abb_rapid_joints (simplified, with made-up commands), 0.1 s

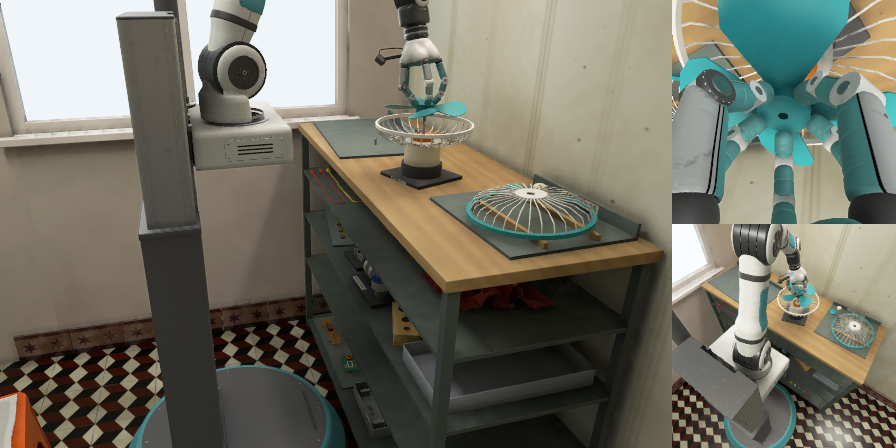R joints -17 14 110 -17 56 17, 547 87 1104, 10 -23 -97, 98 19 6, 38, tips 0 -28 146, 26 -8 146, 17 23 146, -15 21 146, -24 -8 146. Torso joints 742. Base. Camera -49 -1188 1359, 25 88 -40, 96 -27 0
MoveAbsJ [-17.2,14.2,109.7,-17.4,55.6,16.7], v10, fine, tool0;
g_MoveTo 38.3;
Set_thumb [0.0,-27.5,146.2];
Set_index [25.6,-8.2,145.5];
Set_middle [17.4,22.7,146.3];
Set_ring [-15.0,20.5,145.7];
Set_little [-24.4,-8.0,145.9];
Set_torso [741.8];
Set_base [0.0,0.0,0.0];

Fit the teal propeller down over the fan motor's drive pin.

MoveAbsJ [-17.1,14.5,110.0,-17.6,55.1,16.9], v30, fine, tool0;
g_MoveTo 23.6;
Set_thumb [0.0,-12.8,139.4];
Set_index [9.3,-2.1,138.2];
Set_middle [7.2,2.8,135.3];
Set_ring [-2.1,2.6,133.7];
Set_little [-8.7,-1.1,137.7];
Set_base [0.0,0.2,0.0];
